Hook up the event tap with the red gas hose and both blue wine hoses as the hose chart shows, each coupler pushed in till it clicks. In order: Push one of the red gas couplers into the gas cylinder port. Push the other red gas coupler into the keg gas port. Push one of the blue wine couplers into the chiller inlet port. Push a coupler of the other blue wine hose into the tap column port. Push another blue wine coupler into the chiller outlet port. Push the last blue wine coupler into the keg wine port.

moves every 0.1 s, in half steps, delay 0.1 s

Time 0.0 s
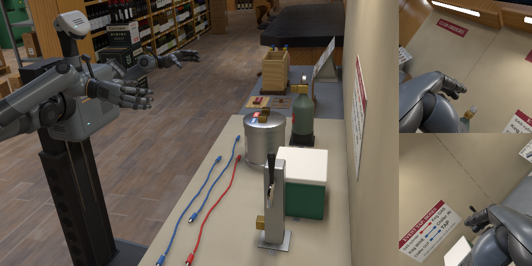C525 R447590528582523553552513415096t517487622i529606624m506607625r482607621e325601476 L478605672575516435434524429096t517513622i529394624m506393625r482393621e348644686

hold
B500500503
B502500511
B504500524
B505500536
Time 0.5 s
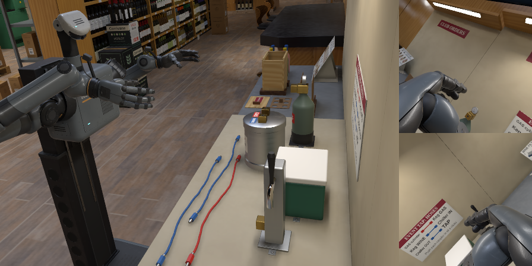C525 R448590529581523555553513416096t517487622i529606624m506607625r482607621e327601475 L477605674576516437435524428096t517513622i529394624m506393625r482393621e347644686

R504500501 L502502501 B507500546
R503500503 L499500504 B509500555
B510501563
B510501570
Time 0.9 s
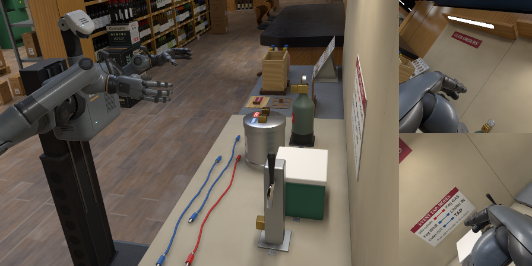C525 R461590542572523566565513425096t517487622i529606623m506607625r482607621e347600471 L468605690584516449446524419096t517513622i529394624m506393625r482393621e339644682

B511501574
B511501576
B512501578
B512501577
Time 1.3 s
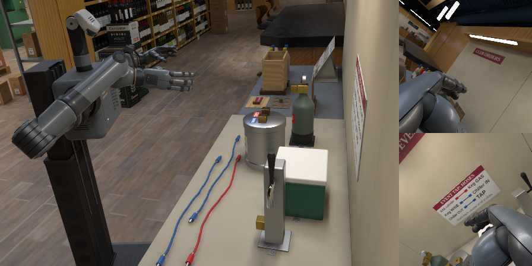C525 R476590565555523581580513442096t517487622i529606624m506607625r482607621e380600470 L450605710594516469466524409096t517513622i529394624m506393625r482393621e326644674

B512501575
B511501571
B510501566
L498500499 B509501559
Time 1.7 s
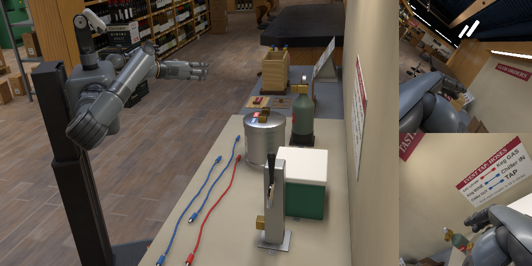C525 R487590594533523592592513463096t517487622i529606624m506607625r482607621e422600479 L425605728598516493489524404096t517513622i529394624m506393625r482393621e313644660

B508501550
B506501539
L501500498 B504500529
R499500497 B503500518
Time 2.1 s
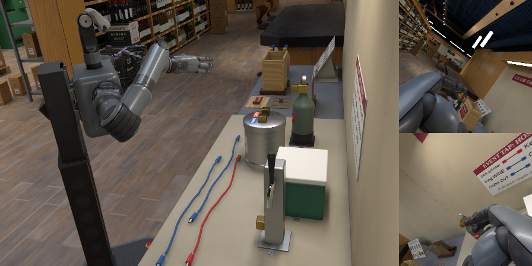C525 R490590609521523595596513475096t517487622i529606623m506607625r482607621e439600487 L411605734598516506502524403096t517513622i529394623m506393625r482393621e308645653

R498498495 L501498498
B503500493
B507500478
L504500500 B513500463
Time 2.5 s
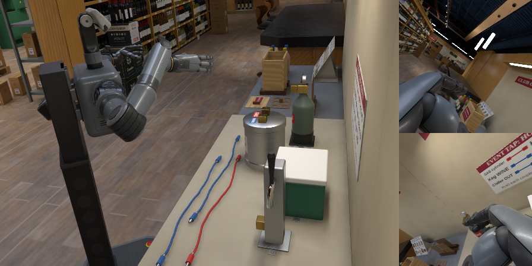C525 R491589608522523595596513474096t517487622i529606624m506607625r482607621e440601487 L414605734599516505501524403096t517513622i529394623m506393625r482393621e310644655

B517500450
B521499438
R503502497e494496500 B524499430
L503500497 B526498427
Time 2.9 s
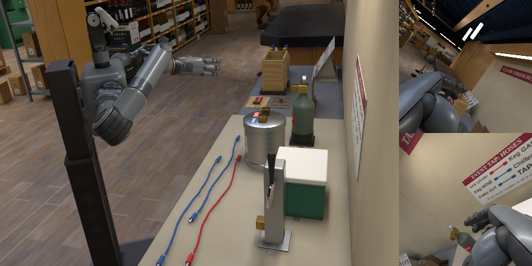C525 R498590594536523591591513461096t517487622i529606623m506607625r482607621e432601482 L441605730598516490487524404096t517513622i529394623m506393625r482393621e323644664

R499500498 B526498425
B525498427
B524498433
B521499443
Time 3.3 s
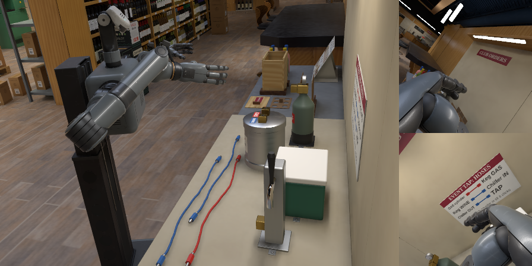C525 R505590567557523579579513440096t517487622i529606623m506607625r482607621e410600475 L483605713593516467464524410096t517513622i529394623m506393625r482393621e356644680

B517499455
L494498502 B512499468
B507500481
R498498504 L494500504
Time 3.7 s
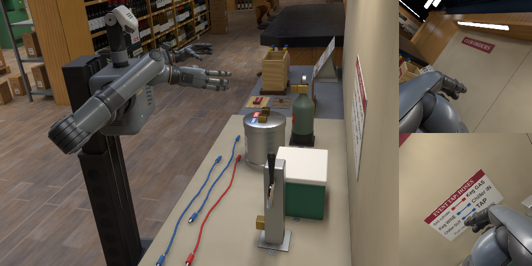C525 R506590556564523573572514432096t517487622i529606623m506607625r482607621e403600474 L499605703589516458455524414096t517513622i529394623m506393625r482393621e368644683

Re508500500
hold
hold
hold
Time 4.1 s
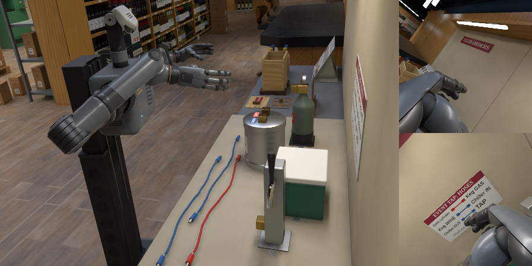C525 R506590556565523573572513432096t517487622i529606623m506607625r482607621e403601474 L499605703589516457455524414096t517513622i529394623m506393625r482393621e369644683

hold
hold
hold
Lm500505500r500501500
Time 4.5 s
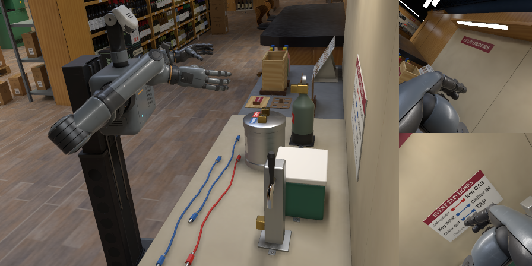C525 R506590556565523573572513432096t517487622i529606623m506607625r482607621e403601474 L499605703589516458455524414096t517513622i529394623m506393625r482393621e369644683

Lm500529496r502518501
Lm500554478r504547491
Li500501500m500554461r505563462
Lm500534456r503548446
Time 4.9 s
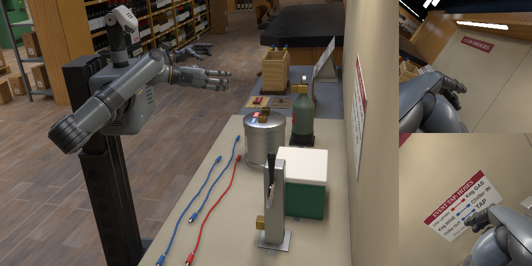C525 R506590556565523573572513432096t517487622i529606623m506607625r482607621e403601474 L499605703589516458455524414077t517513622i529394624m506444605r486439612e369644683

Lm500513470r501521456
hold
Lm500501496r500500494
Lr500500498
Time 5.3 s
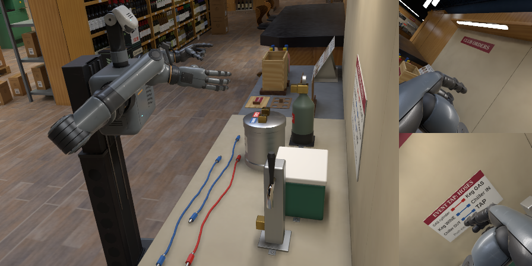C525 R506590556565523573572513432096t517487622i529606623m506607625r482607621e403601474 L499605703589516458455524414071t517513622i529395624m506457576r487460568e369644683

L502498498498500498500
L506492496492502494500
L510484490483506487500e510510508
L515476483471508479500e514514509
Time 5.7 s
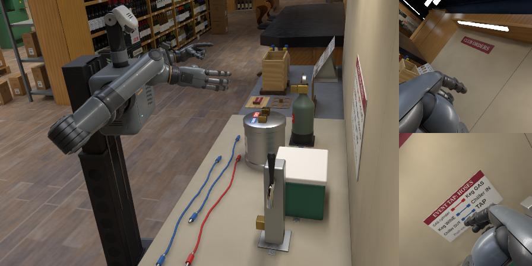C525 R506590556565523573572513432096t517487622i529606623m506607625r482607621e403601474 L500603702589509455454521414071t517513622i529395624m506456575r487460567e370645684

L517468481461512474500e523518513
L519460479450516468500e529522515
L519456481440518465500e535526518
L519454483430520461500e543530520
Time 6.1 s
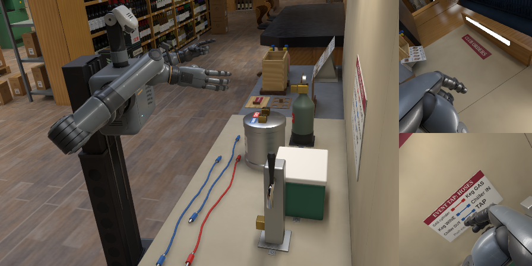C525 R506590556565523573572513432096t517487622i529606623m506607625r482607621e403601474 L503594698583476449448504415071t517513622i529395624m506456575r487460567e374649686

L519454487420526458500e549532522
L520458491412530458500e555532523
L522472499404532460500e561532521
L526484503396536461500e567530521
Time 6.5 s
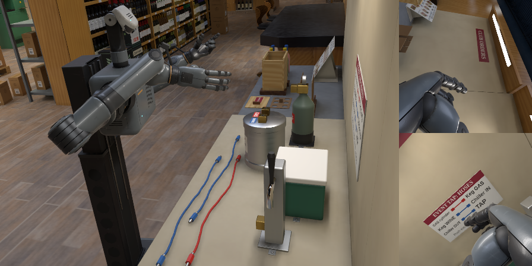C525 R506590556565523573572513432096t517487622i529606623m506607625r482607621e403601474 L507582697553420472425471440071t517513622i529395624m506456575r487460567e389657692

L534504504390540465500e571526523
L542526500387542471500e575524523
L552546490385540475500e579520522
L559566475383540481500e583514522
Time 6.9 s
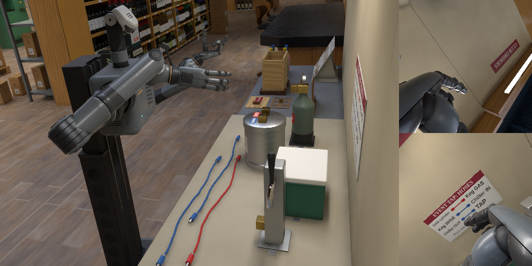C525 R506590556565523573572513432096t517487622i529606623m506607625r482607621e403601474 L514585699533410528407464491071t517513622i529395624m506456575r487460567e401662696

L564582457385538487500e585508518
L565596439384536493500e591504518
L564602421384534499500e593500514
L558600409388530505500e593496510
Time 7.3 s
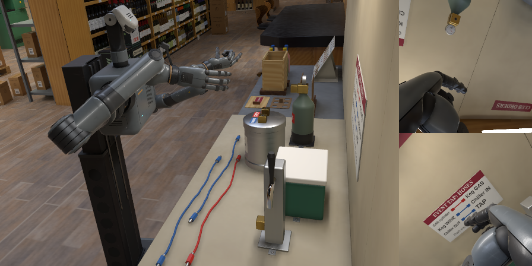C525 R506590556565523573572513432096t517487622i529606623m506607625r482607621e403600474 L530609688544466583411493545071t517513622i529395624m506456575r487460567e425665700

L549592400394526511500e590490506
L537582396403520514500e586486502
L527574395411516518500e584482500
L517564397419510520500e578478498
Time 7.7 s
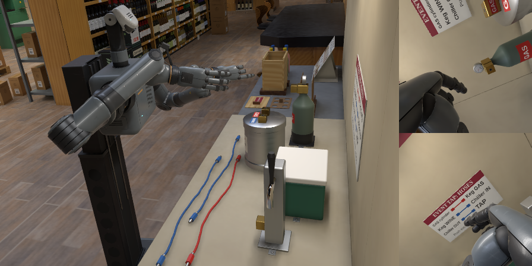C525 R506590556565523573572513432096t517487622i529606623m506607625r482607621e403601474 L540631665557533575418523552071t517513622i529395624m506456575r487460567e445662701

L508556404427504523500e572476497
L498550410435498525500e568472495
L490544422447494524500e562470495
L485538433455490524500e556470495
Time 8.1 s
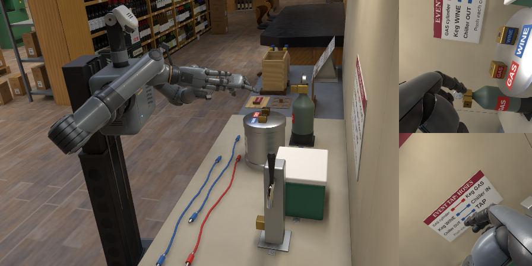C525 R506590556565523573572513432096t517487622i529606623m506607625r482607621e403600474 L540642646549569553413531539071t517513622i529395624m506456575r487460567e456657701

L483532445463488524500e548470496
L482528457471486521500e542472496
L482524467477484519500e536474496
L483520475483484515500e530476497
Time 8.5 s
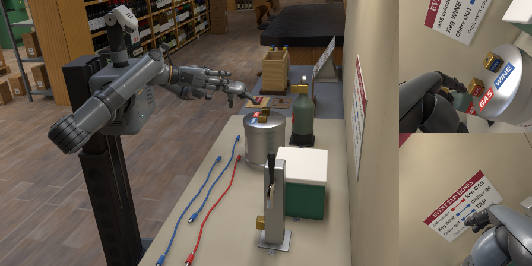C525 R506590556565523573572513432096t517487622i529606623m506607625r482607621e403601474 L535651634529589536405523521071t517513622i529395624m506456575r487460567e469649699

L485516483487486513500e524480497
L489512488490488510500e520484497
L492508492494492508500e516488497
L494504496496494504500e508492500
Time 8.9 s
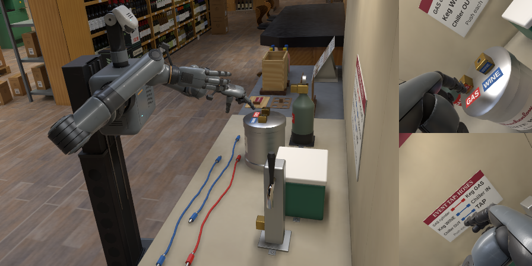C525 R506590556565523573572513432096t517487622i529606623m506607625r482607621e403601474 L533654631520593531402517511071t517513622i529395624m506456575r487460567e473646699

hold
hold
hold
L494510490498504494500t500495502i499510502
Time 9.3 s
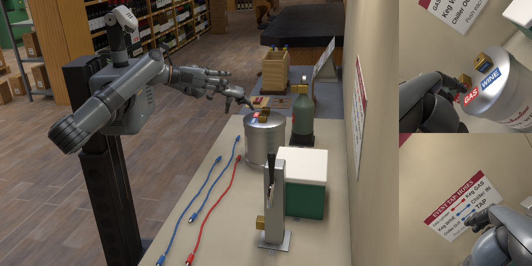C525 R506590556565523573572513432096t517487622i529606623m506607625r482607621e403601474 L532654630518593531402516509071t517513622i529395624m506456575r487460567e474645699

L487520479495506486500t500489502i499516500
L474524467493510478500i499515498
L466526458491512472500t500490501i499512493
L462538450491512472500t500491496i499511486
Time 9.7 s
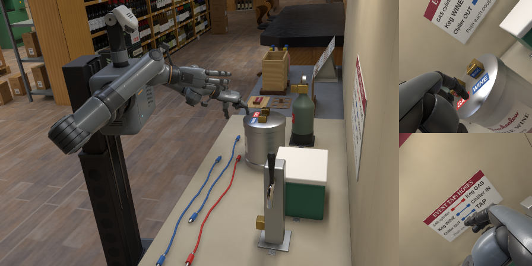C525 R507590556565523573572513432096t517487622i529606623m506607625r482607621e403601474 L528658624532591525405529513052t517503624i527411623m506456575r487460567e471647700

L463552444491510478500t500490492i499511487
L473568445496504492500t500490487i499510491e495532470
L486578451502498508500t500489486i499509497e506534456
L494576460507494520500t500489490i500504499e512534445
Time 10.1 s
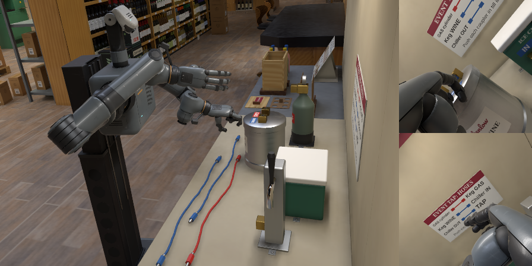C525 R506590556565523573572513432096t517487622i529606623m506607625r482607621e403600474 L522671613543588520410540516033t517490615i527425609m506456575r487460567e468653697

L501568470509490528500t500491496i500501500e511530443
L505560476509488530500t500496500i499506498m500500498r500500499e512524445
L505556480509490526500t500499500i500502500m500500499r500500499
L505560484505494516500t500498499i500501500r500499500
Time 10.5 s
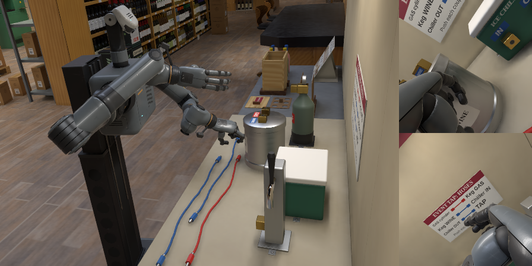C525 R506590556565523573572513432096t517487622i529606623m506607625r482607621e403600474 L522687606521593530402518511020t517480608i526432608m506456574r487460566e471661682

L505562484t501493498i500505499m500500499r500500499
L503558488t500499500i500499501m500500501r500500501
L504550492t500498500i500502500m500500501r500501500
L504540494t499501501i500496501r500500501
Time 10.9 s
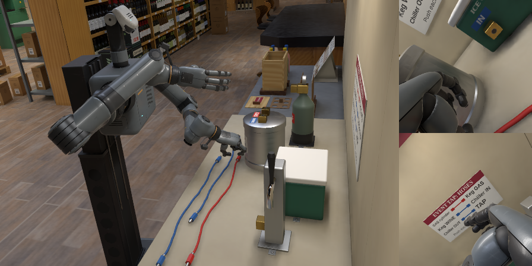C525 R506590556565523573572513432096t517487622i529606623m506607625r482607621e403601474 L523700603518593531402516510016t518477607i526432609m506456575r487460566e469664679

L502530496500500500500e502500496
L502516498
hold
L500500500
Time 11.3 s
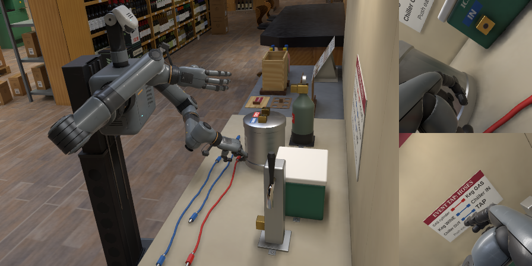C525 R506590556565523573572513432096t517487622i529606623m506607625r482607621e403601474 L523704602518593531402516510017t517477608i526430609m506456575r487460567e469664678

hold
L500504500
L502528500500494500500
L502554500500490498500
L502558500500492498500
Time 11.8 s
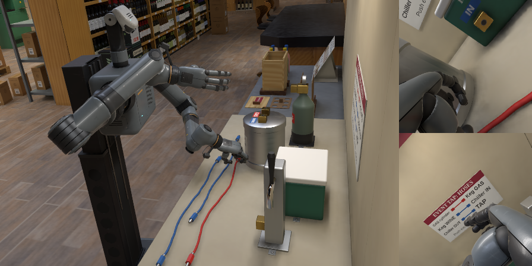C525 R506590556565523573572513432096t517487622i529606623m506607625r482607621e403601474 L524710602517593531401516506018t517477608i526430609m506456575r487460567e468665676

L502548500
L500538502
L498524502
L498518502
